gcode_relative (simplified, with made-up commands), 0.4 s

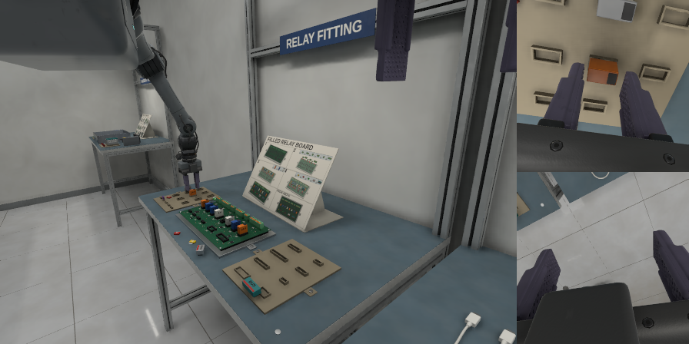R 329 -360 462, 0 0 -100, 0 -100 0, 94. L 212 694 47, 0 0 -100, 96 26 0, 37. Base. Camera 115 -525 443, 31 91 -28, 94 -34 -4

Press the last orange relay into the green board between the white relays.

T2 G91 G1 X-0.5 Y1.3 Z-17.6 A-0.1 B0.0 C0.5 S36.8
